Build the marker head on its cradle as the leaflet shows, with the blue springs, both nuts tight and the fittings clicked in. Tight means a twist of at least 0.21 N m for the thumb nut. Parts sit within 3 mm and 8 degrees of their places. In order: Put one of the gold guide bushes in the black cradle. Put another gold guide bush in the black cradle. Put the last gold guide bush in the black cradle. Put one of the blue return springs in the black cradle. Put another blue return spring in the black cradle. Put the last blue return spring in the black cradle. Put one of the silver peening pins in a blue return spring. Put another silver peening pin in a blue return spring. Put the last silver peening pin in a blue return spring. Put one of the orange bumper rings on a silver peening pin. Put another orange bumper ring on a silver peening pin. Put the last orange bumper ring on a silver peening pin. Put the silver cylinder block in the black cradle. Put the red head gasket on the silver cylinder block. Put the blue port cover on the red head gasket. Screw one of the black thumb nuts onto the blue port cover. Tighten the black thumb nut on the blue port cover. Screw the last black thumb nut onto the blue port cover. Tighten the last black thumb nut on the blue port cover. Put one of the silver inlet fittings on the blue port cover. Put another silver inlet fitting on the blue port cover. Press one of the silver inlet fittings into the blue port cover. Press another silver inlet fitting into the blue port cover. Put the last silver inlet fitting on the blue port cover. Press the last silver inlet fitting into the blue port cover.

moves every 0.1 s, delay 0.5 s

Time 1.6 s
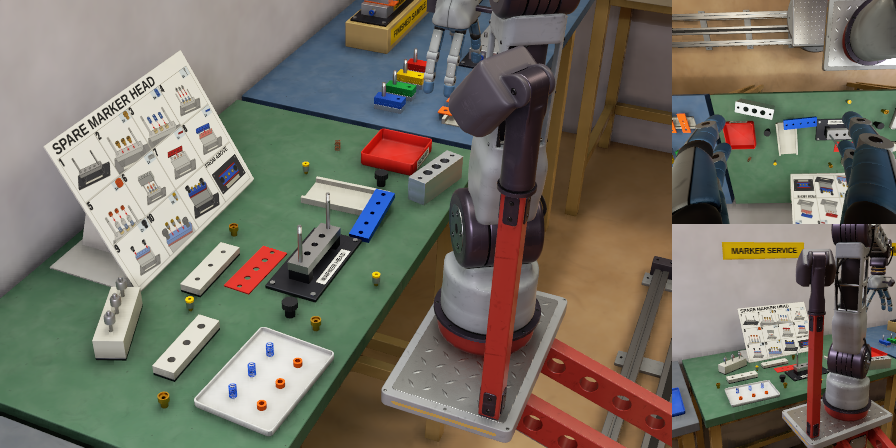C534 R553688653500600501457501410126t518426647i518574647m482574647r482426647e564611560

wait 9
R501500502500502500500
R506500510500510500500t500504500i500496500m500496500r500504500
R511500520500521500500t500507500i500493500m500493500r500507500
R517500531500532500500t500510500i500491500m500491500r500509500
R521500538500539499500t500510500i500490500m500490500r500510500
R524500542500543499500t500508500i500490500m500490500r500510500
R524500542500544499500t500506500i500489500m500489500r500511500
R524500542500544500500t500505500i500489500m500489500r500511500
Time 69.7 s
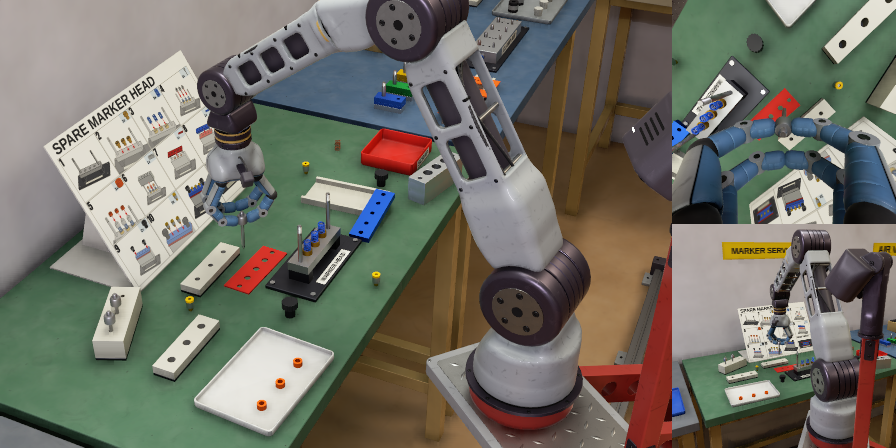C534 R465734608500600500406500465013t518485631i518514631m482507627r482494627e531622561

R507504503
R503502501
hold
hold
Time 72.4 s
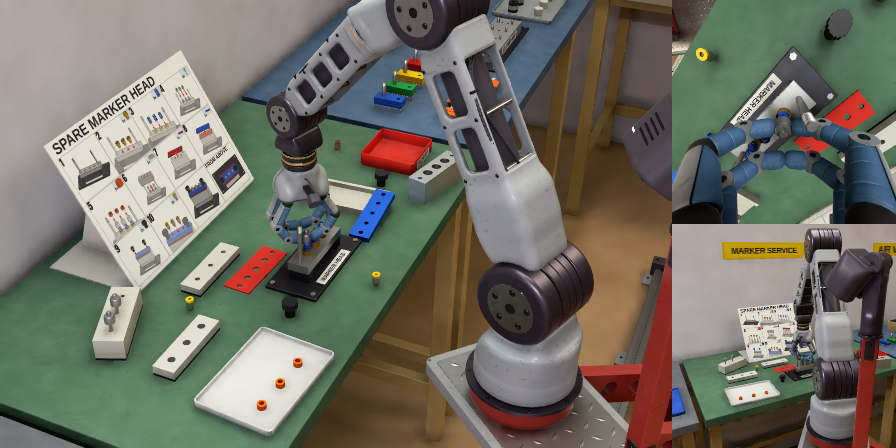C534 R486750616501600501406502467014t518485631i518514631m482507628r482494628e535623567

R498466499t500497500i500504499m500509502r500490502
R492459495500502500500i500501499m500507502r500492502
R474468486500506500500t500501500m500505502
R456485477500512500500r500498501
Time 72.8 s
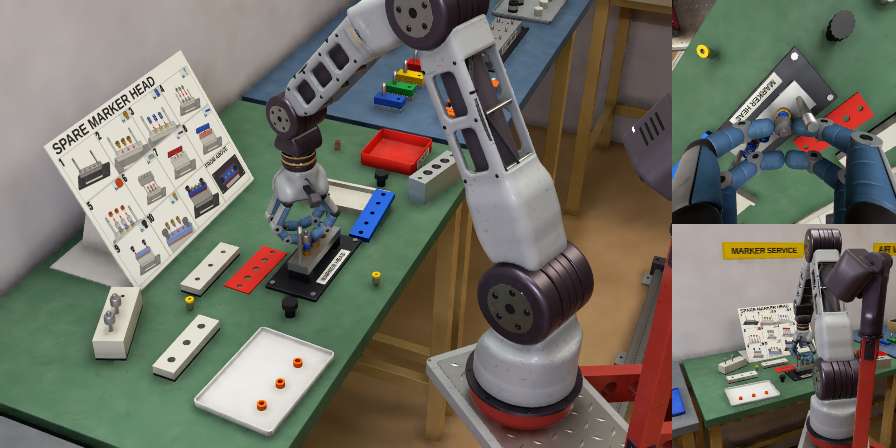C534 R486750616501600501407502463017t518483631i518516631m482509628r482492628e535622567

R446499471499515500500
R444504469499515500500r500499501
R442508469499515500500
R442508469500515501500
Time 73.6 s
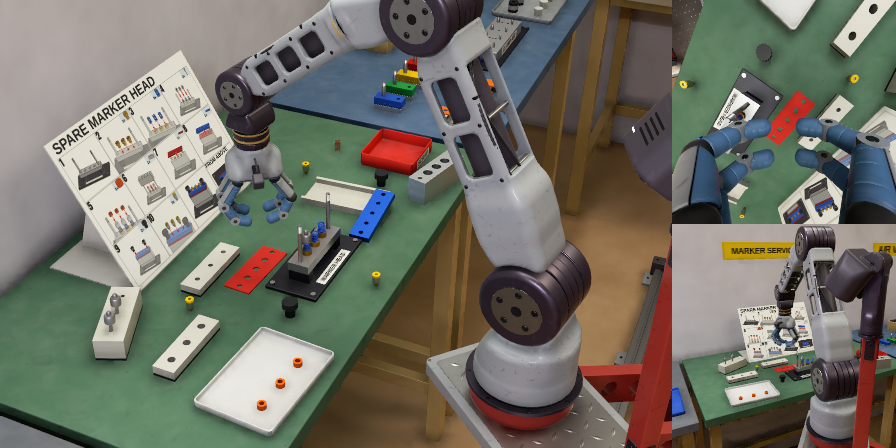C534 R461735603502600501401502486023t518480630i518520630m482519630r482481630e526624559

R445508470500514501500
R450509473500513501500
R465511481500509501500
R480512489499505501500
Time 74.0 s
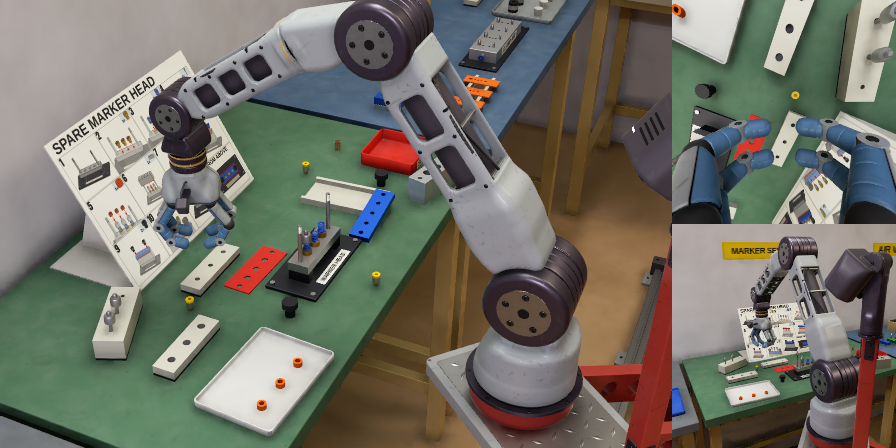C534 R437738590501600500400501508023t518480630i518520630m482519630r482481631e511632557

R491508495
R496505498500501501500
R499502500
R500501500
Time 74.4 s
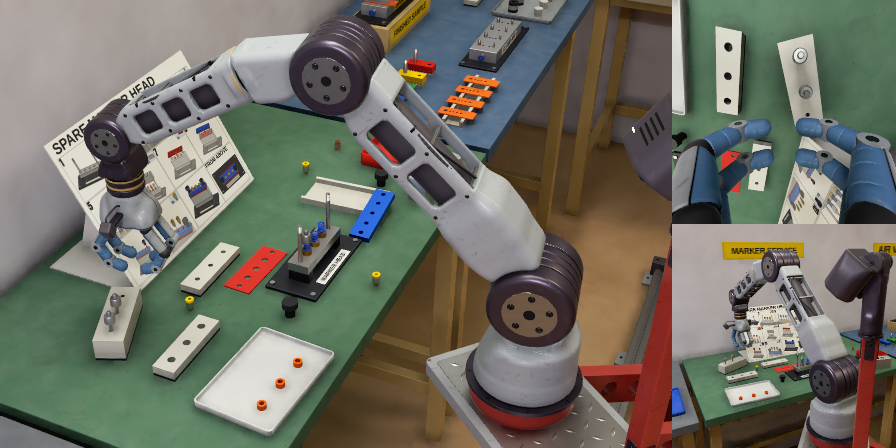C534 R415741579501600500404501527023t518480630i518520630m482519630r482481631e497643553

hold
hold
R500507500
R500515500
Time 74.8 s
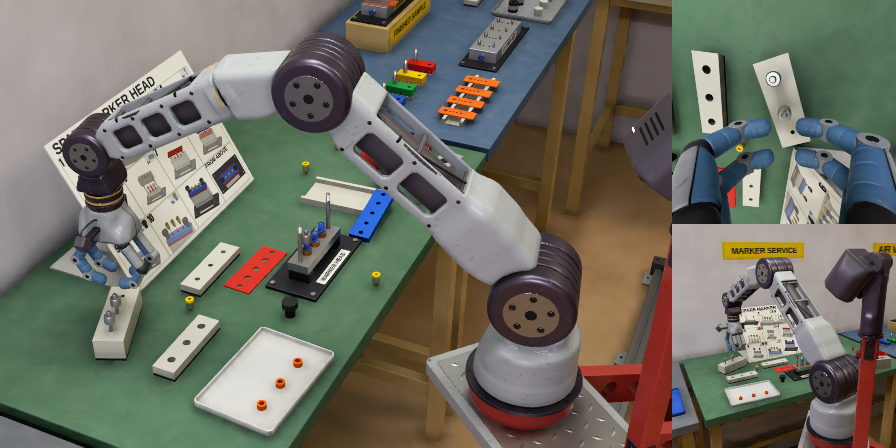C534 R411744577500600500405500530023t518480630i518520630m482519630r482481631e495645553

R500518500
R499514500
R500513500
R500513499
R500508500
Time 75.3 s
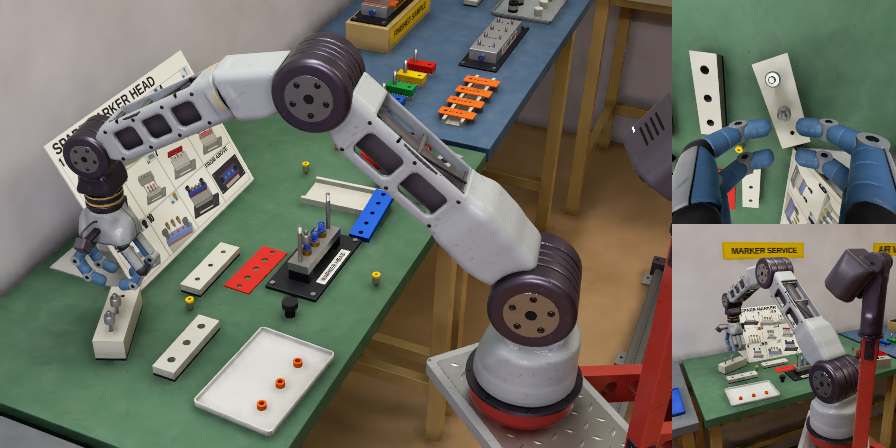C534 R411746577500600500405500530023t518480630i518520630m482519630r482481631e494646553

hold
hold
hold
Rt500502500i500499500m500499500r500502500
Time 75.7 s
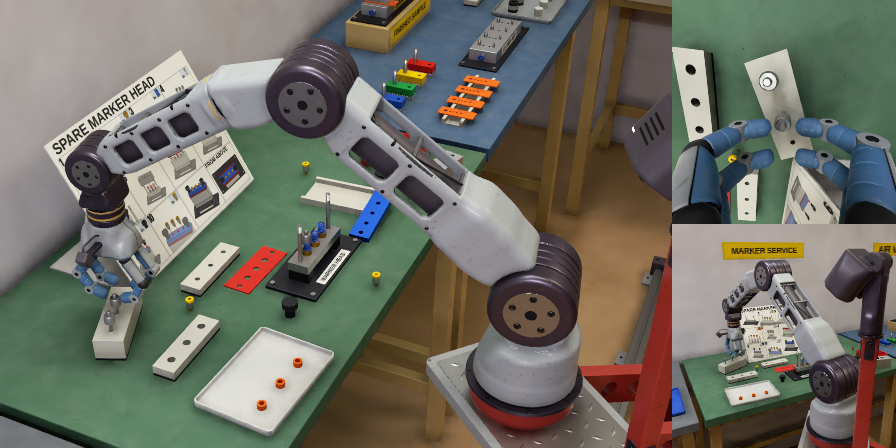C534 R411753577500600500405500530023t518480630i518520630m482519630r482481631e493648554

Rt500505500i500495500m500495500r500505500
Rr500505500
Rt500504500i500495500m500495500r500505500
Rt500498500i500500501m500495500r500504500
Rt500500499i500498499m500498499r500502499
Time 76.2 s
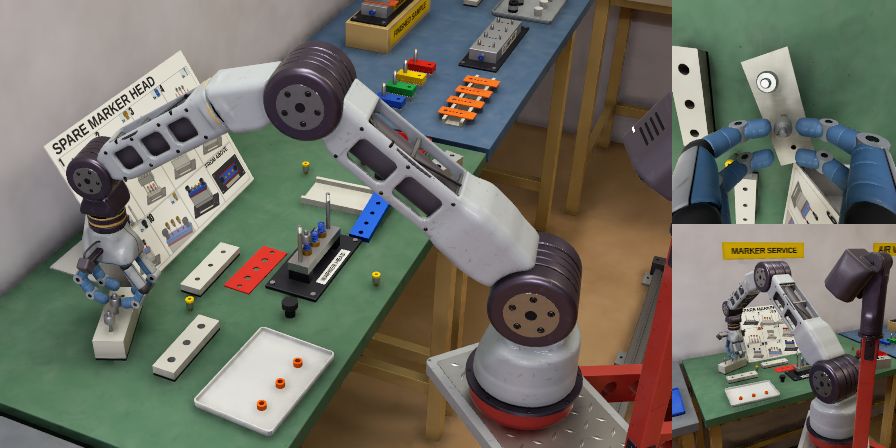C534 R411754577500600500405500530022t518481630i518519630m482519630r482481631e492648554

Rt500502498i500494497m500496497r500504497
Rt500505497i500492495m500495496r500506495
R500499500i500493496r500505497
R500491500t500506498i500492497m500496499r500505499
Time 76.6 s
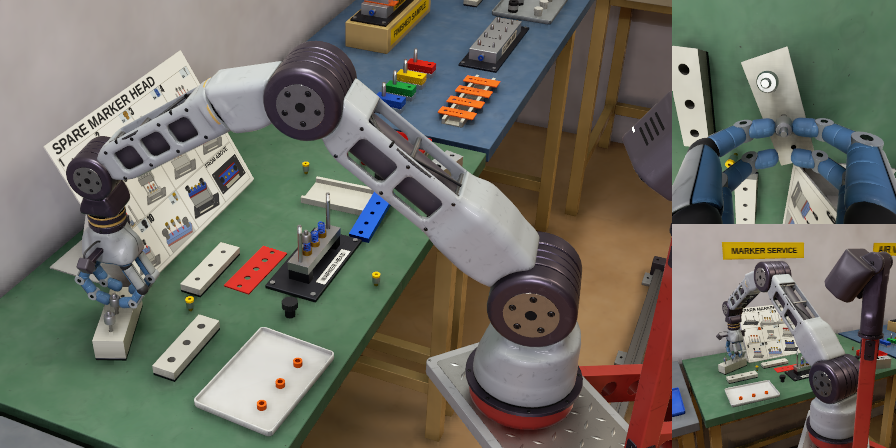C534 R411754577500600500405500530015t518484631i518516631m482513630r482487631e492648554

R500481500
R502468501t500506498m500497500
R507460504i500491496r500502499
R523462513
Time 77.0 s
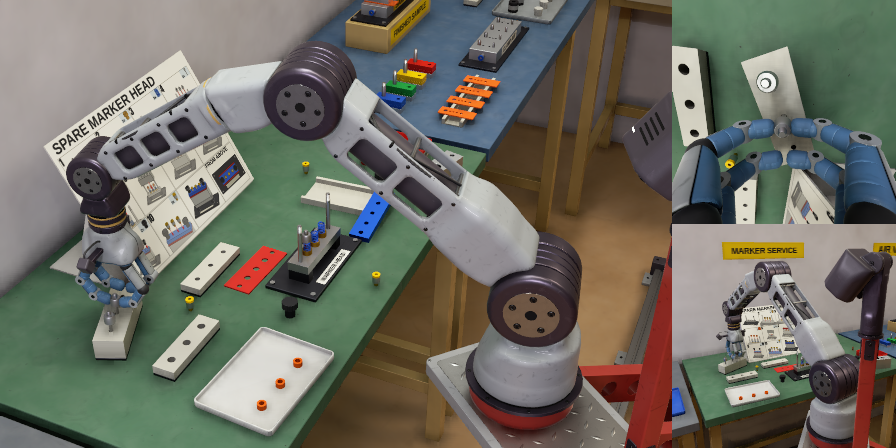C534 R411754577500600500405500530013t518485629i518514629m482508627r482493627e492648554

R540474523
R551485530
R554492532
R555495532
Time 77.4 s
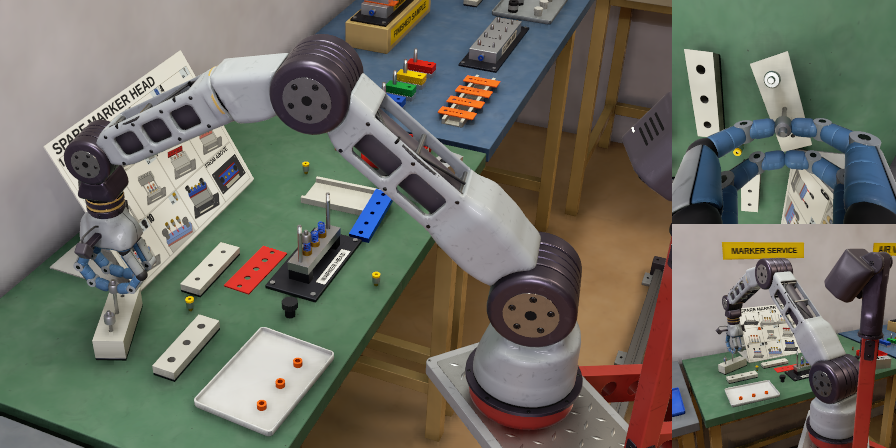C534 R412742577500600500405500530013t518485630i518514630m482507628r482494628e497644553

R555496532
R555496532
R556495532
R555495532
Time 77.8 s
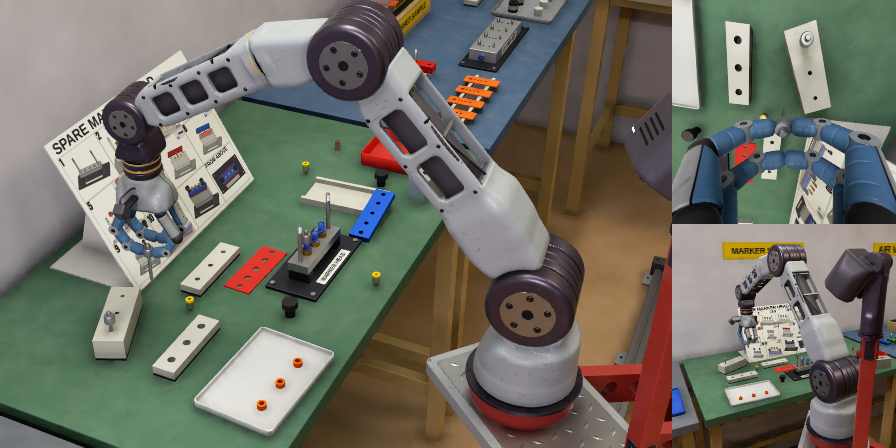C534 R431734588499600500405500530012t518485630i518514630m482507628r482494628e511632556

R555495532
R555496532
R555496531
R552498530
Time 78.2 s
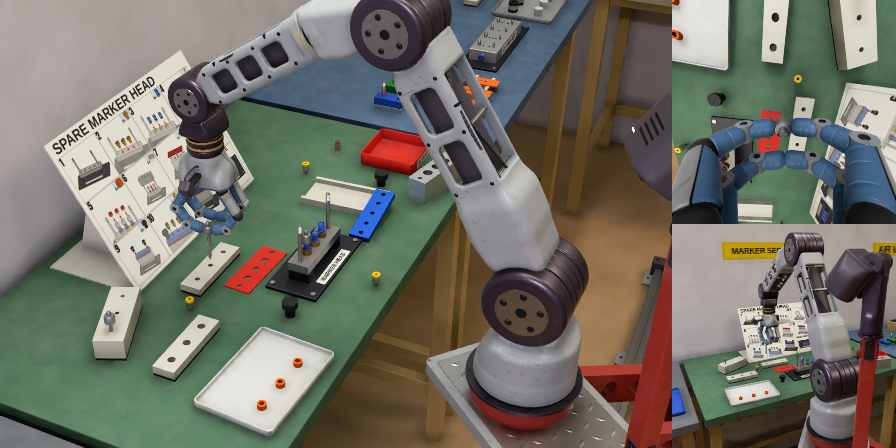C534 R455733601499600500405499530012t518485630i518514630m482507628r482494628e526624559

R547501527
R531507519500500500500
R515512509
R505512503500500499500
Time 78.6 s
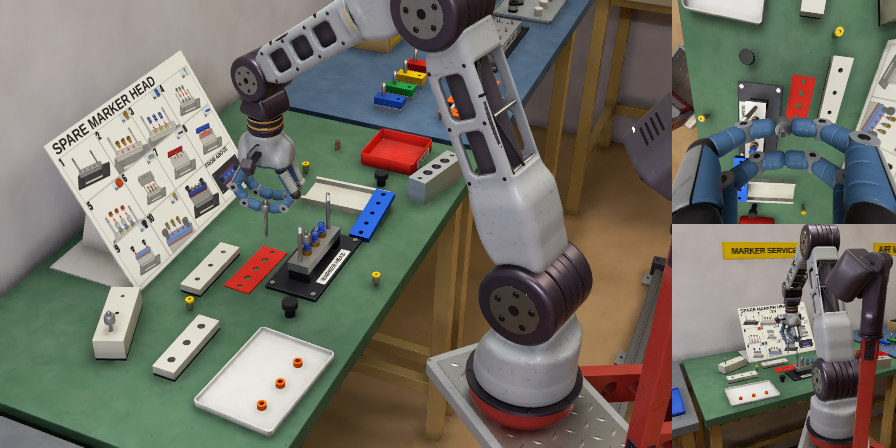C534 R478731614499600500405499530012t518485630i518514630m482507628r482494628e539619561

R503507501
hold
hold
hold
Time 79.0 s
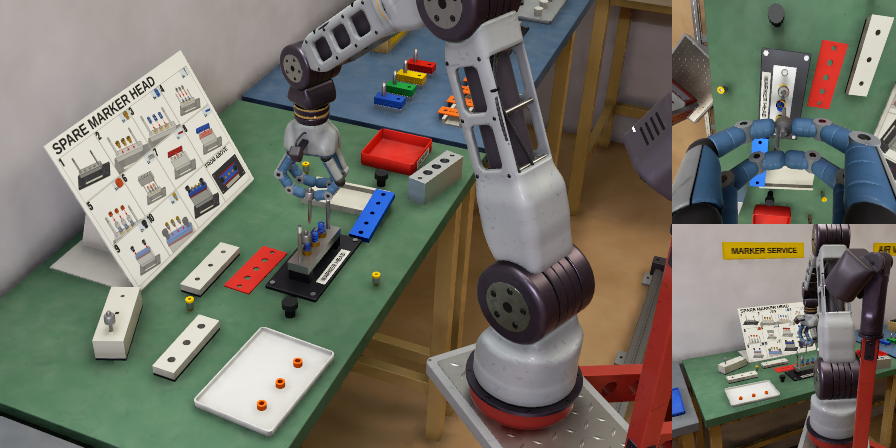C534 R491733622499600500405499530012t518485630i518514630m482507628r482494628e544618563

R499500501501500499500
R499503502502500497500
R500509501
R500515500
R500519500
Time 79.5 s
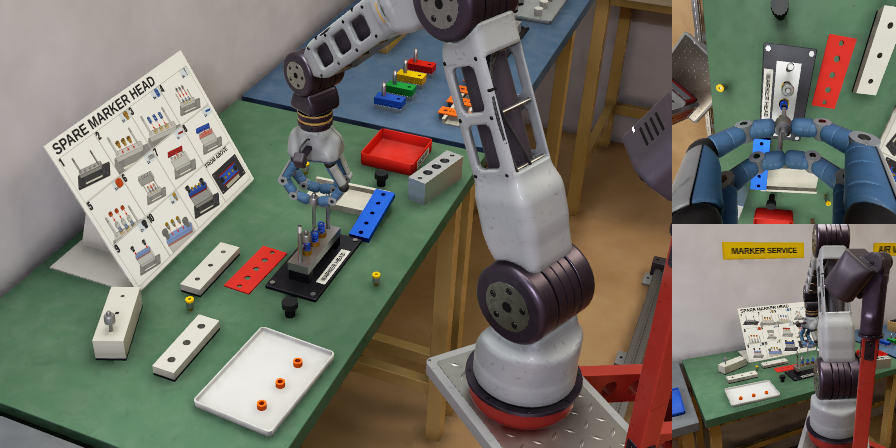C534 R492735623500600500405500530012t518485630i518514630m482507628r482494628e544619564

R500520500
R501519500
R501519500i500492497
R500516500
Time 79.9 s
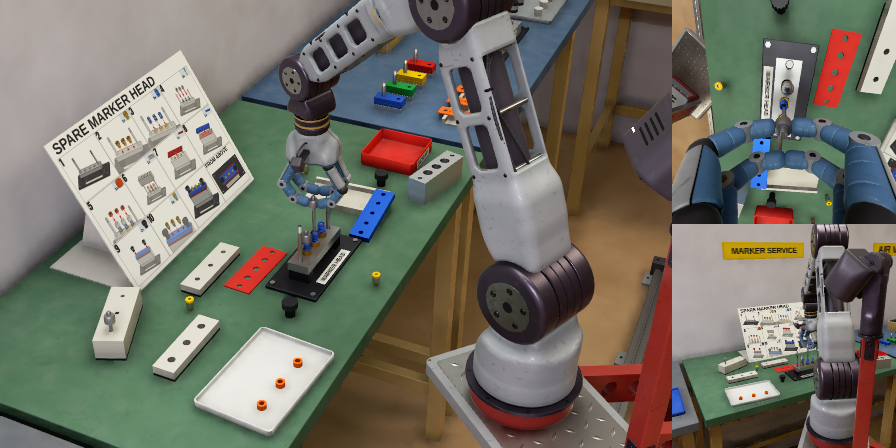C534 R492739623503600502405502530012t518485630i518514630m482507628r482494628e542620565

R500512500
R500507500
hold
hold
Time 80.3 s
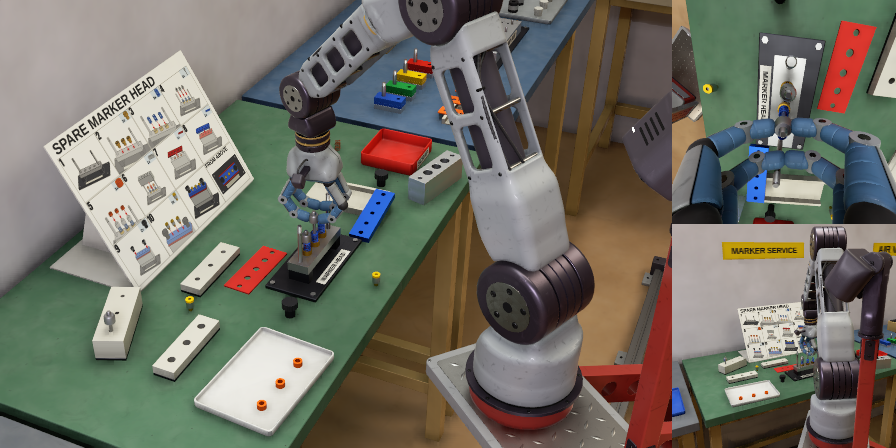C534 R492747623503600501405502530012t518485630i518514630m482507628r482494628e538622569

Rm500499499r500501499
Rt500504498i500494498
R500499500500502500500t500501499i500498499m500499500r500501500
R500500500500503500500t500499500i500500499m500500501r500500501
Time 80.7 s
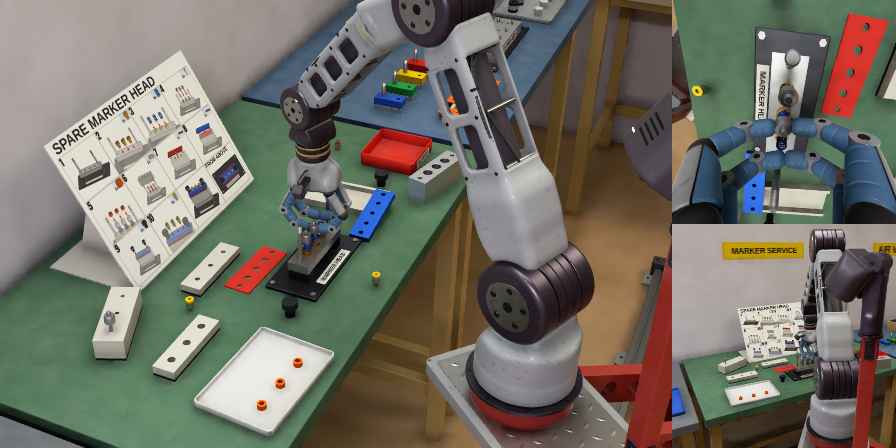C534 R492750623503600502405502530013t518486630i518514631m482507628r482494628e537623570

R500500500500501500500i500501500m500501500r500499500
R500500500500498500500t500499500
R500500500500496500500i500501500m500502500r500499500
R499498500500496500500t500497500i500503500m500503500r500497500
R500490500500499500500t500494499i500506499m500509501r500491501
R500479500500502500500t500496500i500504500m500509502r500490502
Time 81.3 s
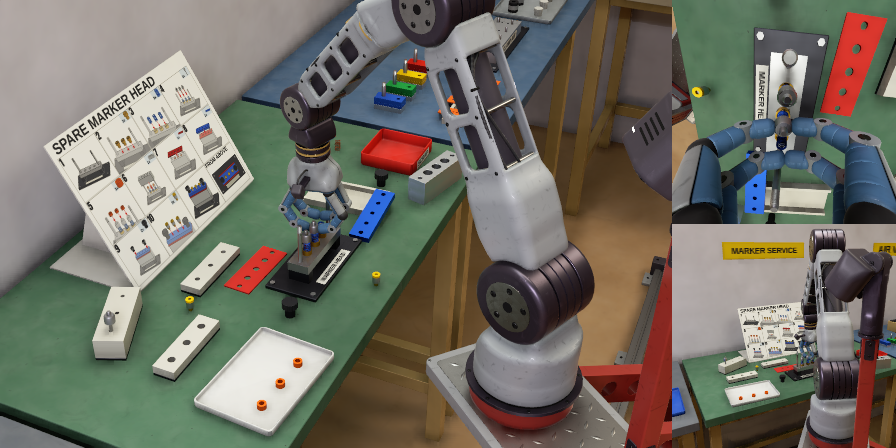C534 R492750623503600502405502532015t518484631i518515631m482508628r482493628e537623570

R497466498t500499500i500501500m500507502r500492502
R490459493500500500500m500504501r500495501
R473468481500495500500t500501500m500502501r500497501
R456485469499490500500t500501500
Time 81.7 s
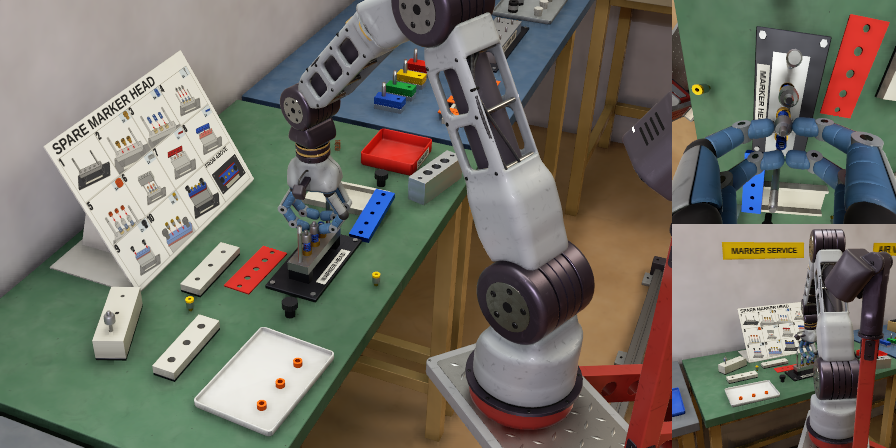C534 R492750623503600502404502528019t518482631i518517631m482510628r482491628e538623570

R447499463499487500500
R446504462499487501500
R445507461499487501500
R445507461499488501500
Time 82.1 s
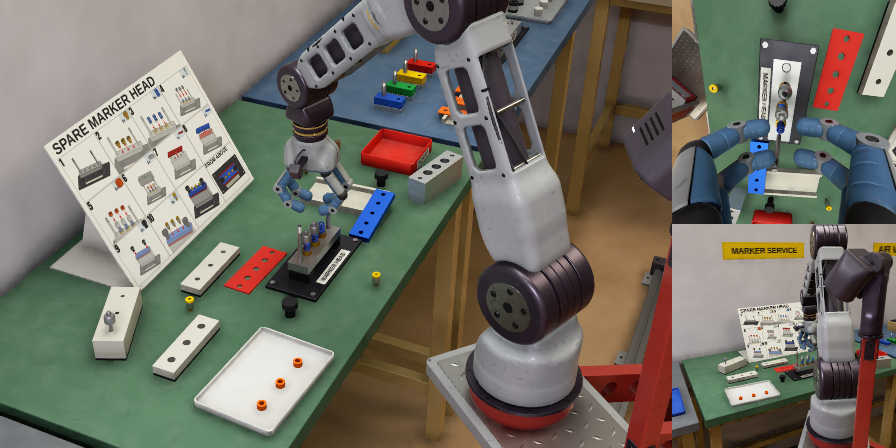C534 R489735621502600502404502529024t518480630i518520631m482518630r482482630e541619563

R444506461499488501500
R445506462499488501500
R445506462499488501500
R445506462499488501500
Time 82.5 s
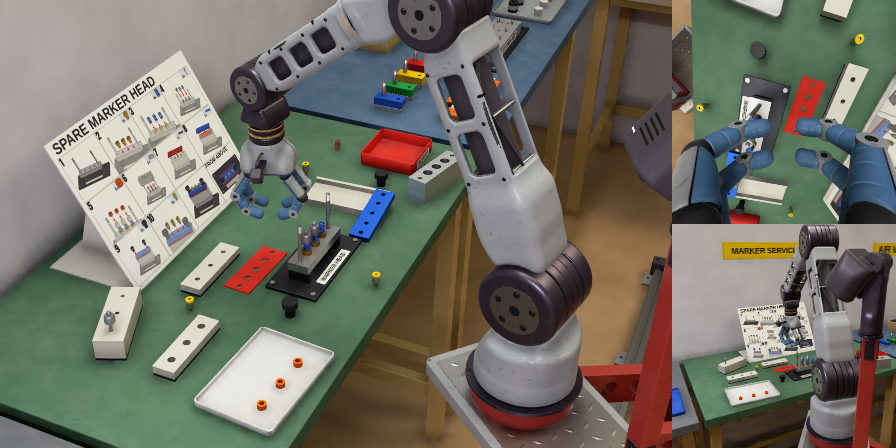C534 R468735606502600501401502512023t518480630i518520631m482519631r482481630e530622559

R445507461499487501500
R445507462500487501500
R447507463500488501500
R452507467499489501500
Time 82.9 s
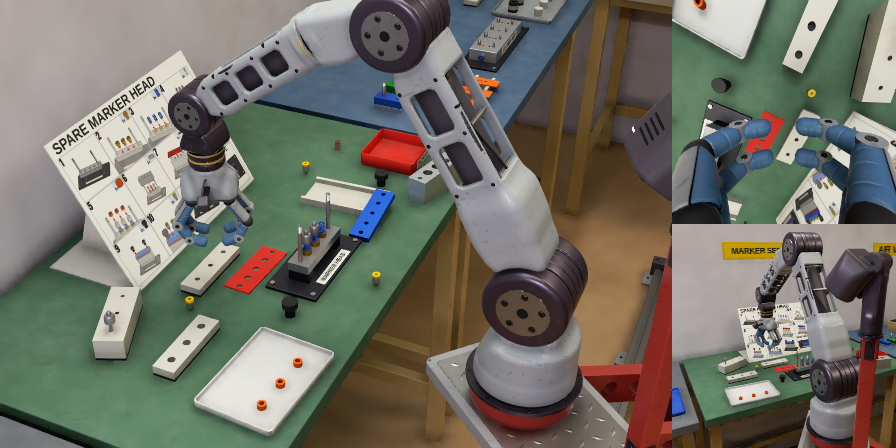C534 R445737590501600501400502494023t518480630i518520631m482519631r482481630e517628555

R466510476499493501500
R480512486499496501500
R491509494
R495505498500499501500
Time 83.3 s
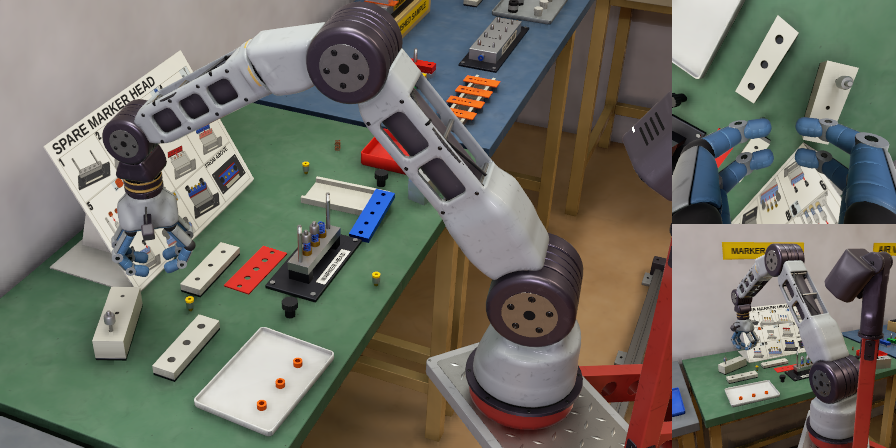C534 R421740574501600501403501476023t518480630i518520631m482519631r482481630e502638550

hold
hold
hold
R500507500
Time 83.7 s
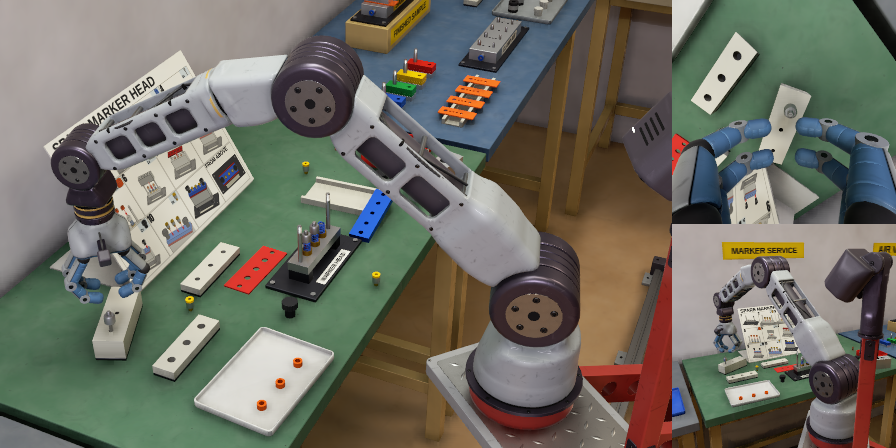C534 R409744566500600500406500467023t518480630i518520631m482519631r482481630e494645548

R500514499
R501517499
R501514500
R500514500
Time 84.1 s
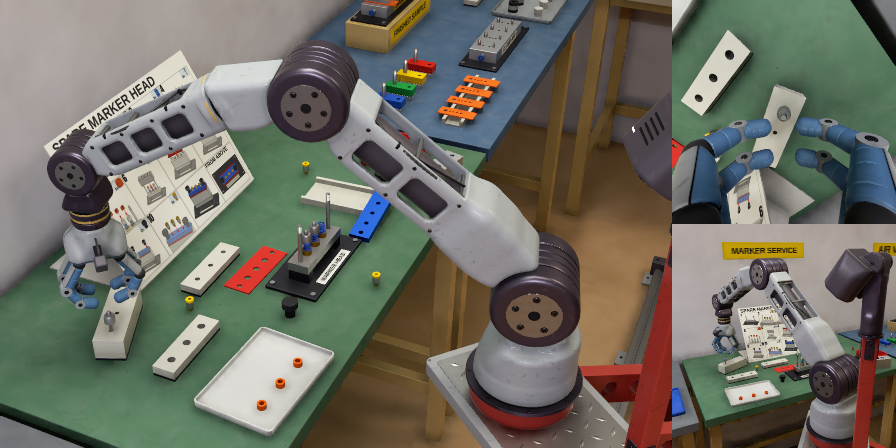C534 R408745565500600500406500467023t518480630i518520631m482519631r482481630e494645548

R500513500
R500508500
hold
hold
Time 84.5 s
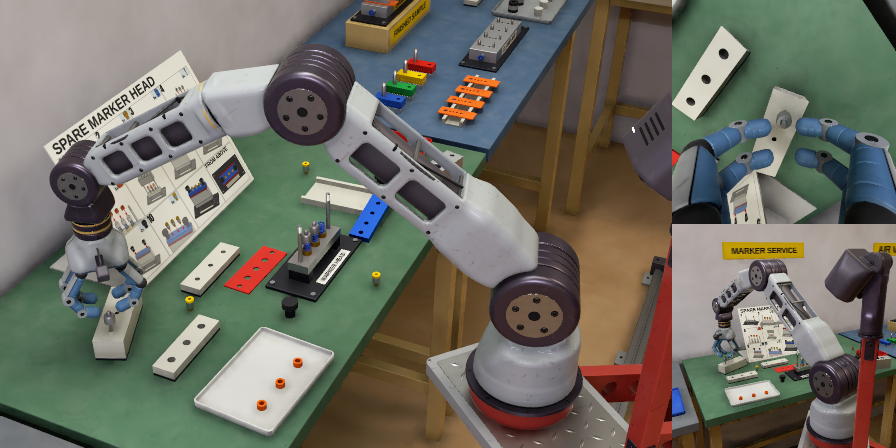C534 R408750565500600500406500467023t518480630i518520631m482519631r482481630e492647548

Rt500502500i500498499m500498500r500502500
Rt500505500i500494499m500495500r500505500
Rt500505500
Rt500504500i500495500m500495500r500505500
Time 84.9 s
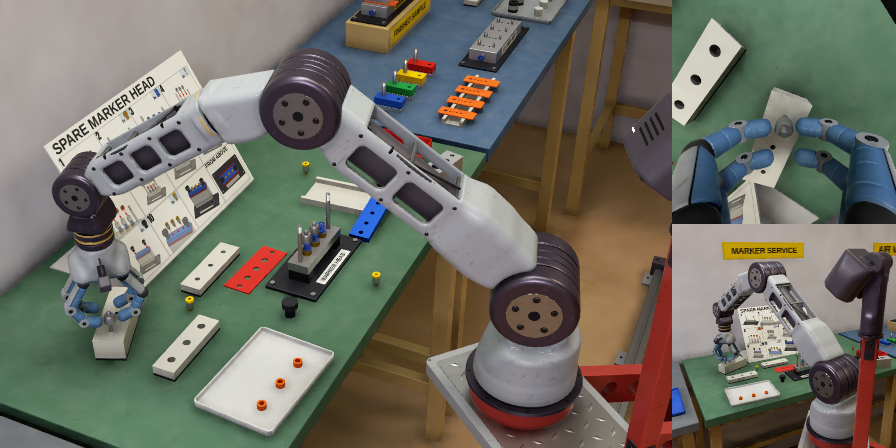C534 R408754565500600500406500467022t518481630i518519631m482519631r482481630e491649548

Rt500498500i500499500m500498500r500502500
Rt500500498i500497498m500498498r500502498
Rt500503498i500494497m500495497r500505497
Rt500505497i500492495m500494496r500506496
R500498500t500504498i500492496
R500491500t500505498i500491496m500495499r500504499
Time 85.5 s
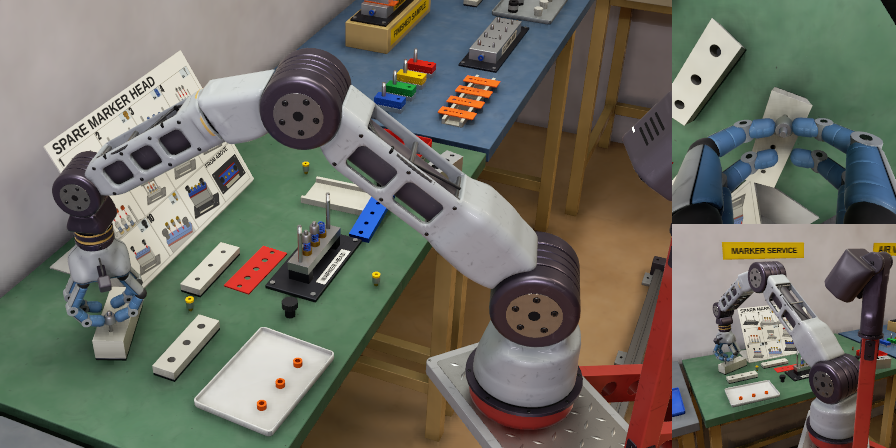C534 R408754565500600500406500467015t518484631i518515631m482513631r482486630e491648548

R500480500
R502467502t500506498
R507459505
R522462517
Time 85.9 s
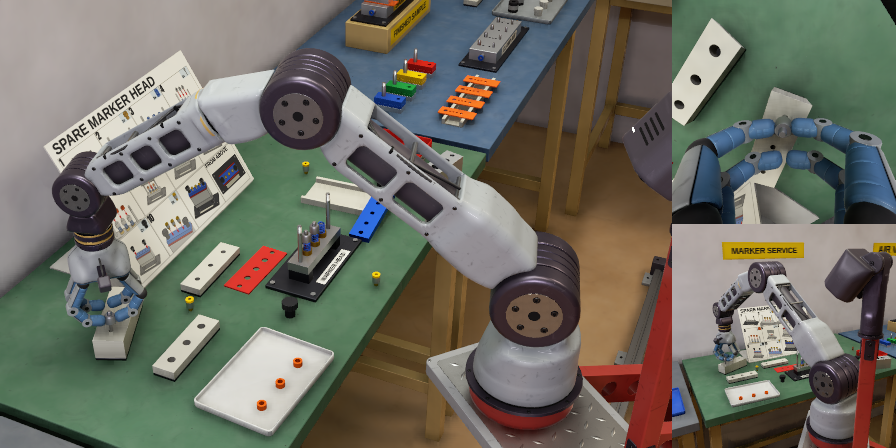C534 R408754565500600500406500467013t518485629i518514630m482508627r482492627e491648548

R537473529
R548484537
R550491539
R551494540
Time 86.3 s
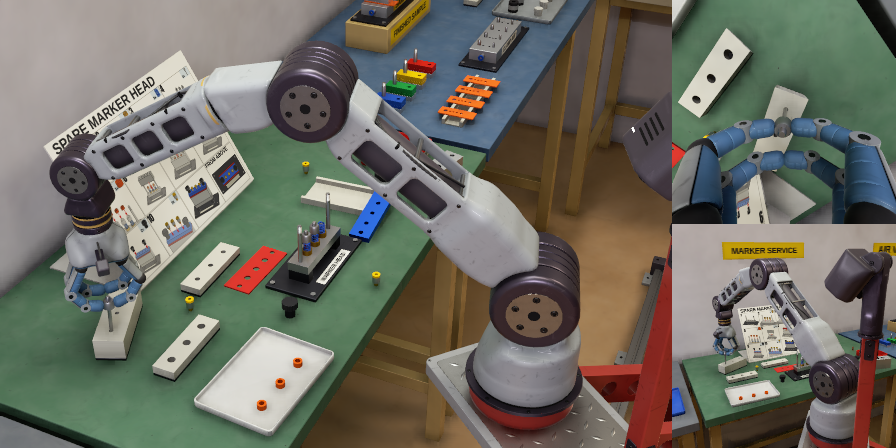C534 R409742566499600500406500467013t518485630i518514630m482506628r482493627e495644548

R551494540500500499500
R551494539
R551494539
R551494539
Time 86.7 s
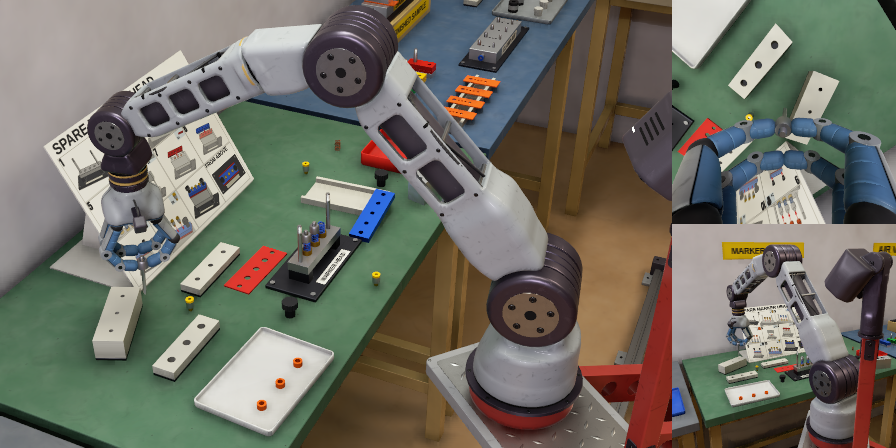C534 R427734580499600500406499467013t518485630i518514630m482506628r482493627e510632552

R551494540
R551494540
R551494539
R551494539
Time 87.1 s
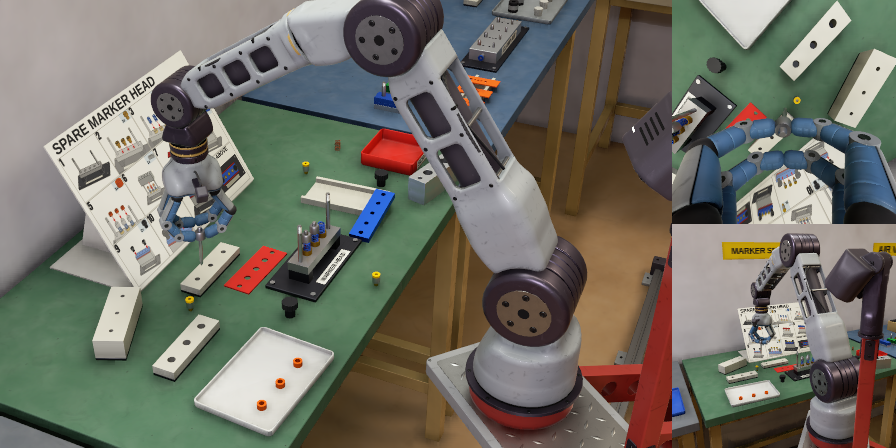C534 R448731596499600500406499467013t518485630i518514630m482506628r482493627e523625557

R551495539
R548500537
R542508532
R526515521
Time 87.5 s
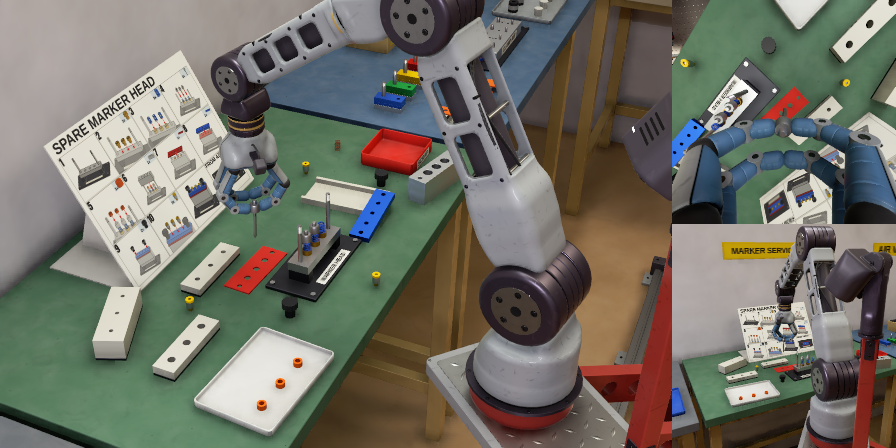C534 R470729612499600500406499467013t518485630i518514630m482506628r482493627e535620561

R510518509500500500500
R501515501
R500508500
R500503500
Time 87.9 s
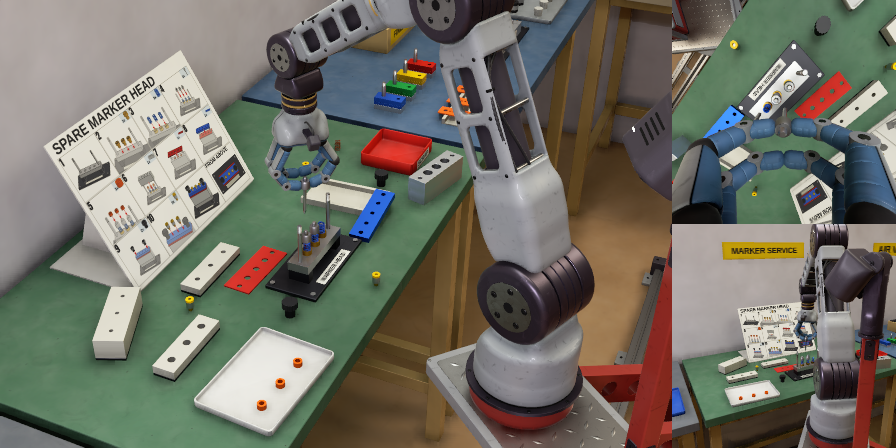C534 R490729627500600500406500467013t518485630i518514630m482506628r482493627e543619565

hold
hold
hold
R499501500501500498500
